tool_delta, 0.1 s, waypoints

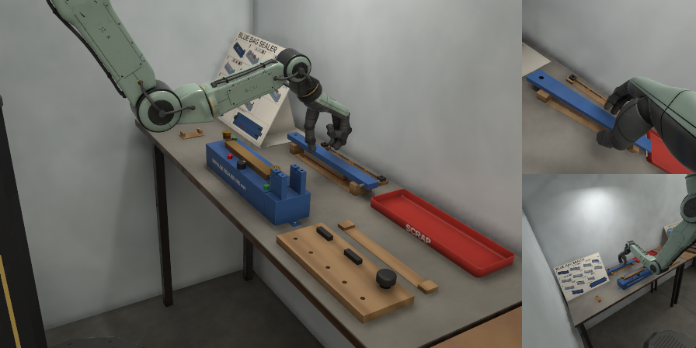R 179 584 1403, -2 100 -1, 89 2 46, 50, tips 19 22 149, 31 91 150, 8 91 150, -14 48 80. Base. Camera 671, 1 43 90, 100 -2 0

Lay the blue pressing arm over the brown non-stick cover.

R509520506498500497499t500500500r500500499 B500500500
